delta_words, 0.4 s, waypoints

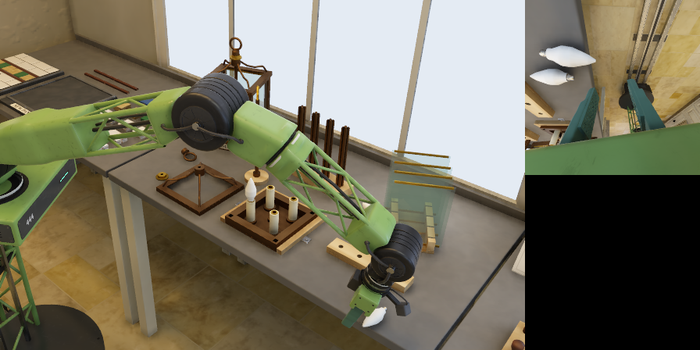R 217 966 909, -26 94 20, -41 8 -91, 48. Base. Camera 1029, 1 54 84, 100 -2 0

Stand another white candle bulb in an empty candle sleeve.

R right 10 away 5 tipaway 7 cw 31 tipright 4 B500500500
